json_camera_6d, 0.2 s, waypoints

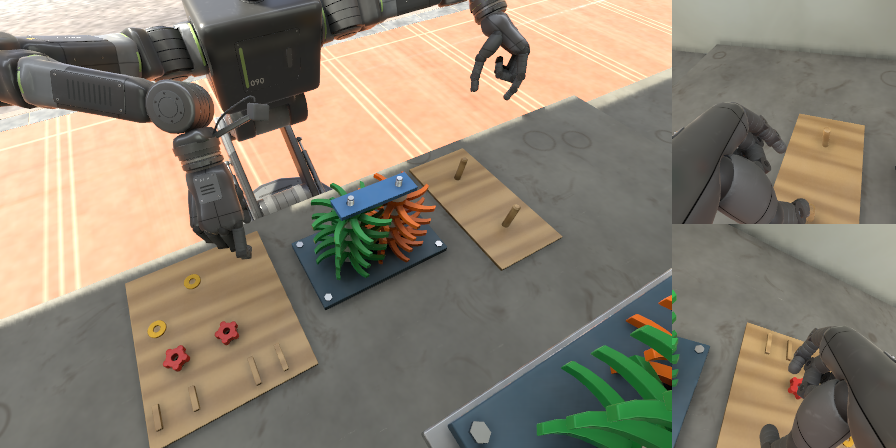R -149 22 568, 15 55 82, 22 79 -57, 35, tips 16 11 116, 16 78 109, 6 43 74, -10 40 66, -22 39 59. L 323 -279 691, -22 88 43, -89 -36 28, 33, tips 15 -14 124, 15 -80 125, 7 -43 74, -10 -40 66, -21 -39 60. Base. Camera 626, -1 -60 -80
{"right": {"position": [-0.149, 0.022, 0.568], "rotation": [0.964, -0.264, -0.003, 0.215, 0.791, -0.573], "gripper": 0.035, "thumb": [0.016, 0.011, 0.116], "index": [0.016, 0.078, 0.109], "middle": [0.006, 0.043, 0.074], "ring": [-0.010, 0.040, 0.066], "little": [-0.022, 0.039, 0.059]}, "left": {"position": [0.323, -0.279, 0.691], "rotation": [-0.402, 0.321, -0.857, -0.889, -0.360, 0.282], "gripper": 0.033, "thumb": [0.015, -0.014, 0.124], "index": [0.015, -0.080, 0.125], "middle": [0.007, -0.043, 0.074], "ring": [-0.010, -0.040, 0.066], "little": [-0.021, -0.039, 0.060]}, "base": [0.000, 0.000, 0.000]}

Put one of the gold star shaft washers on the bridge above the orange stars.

{"right": {"position": [-0.190, 0.056, 0.580], "rotation": [0.987, -0.157, -0.028, 0.111, 0.803, -0.585], "gripper": 0.030, "thumb": [0.015, 0.015, 0.107], "index": [0.016, 0.076, 0.107], "middle": [0.006, 0.043, 0.074], "ring": [-0.010, 0.039, 0.065], "little": [-0.022, 0.039, 0.060]}, "left": {"position": [0.323, -0.279, 0.691], "rotation": [-0.401, 0.321, -0.858, -0.890, -0.360, 0.282], "gripper": 0.034, "thumb": [0.015, -0.014, 0.124], "index": [0.015, -0.080, 0.125], "middle": [0.007, -0.043, 0.074], "ring": [-0.010, -0.040, 0.066], "little": [-0.021, -0.039, 0.060]}, "base": [0.000, 0.000, 0.000]}
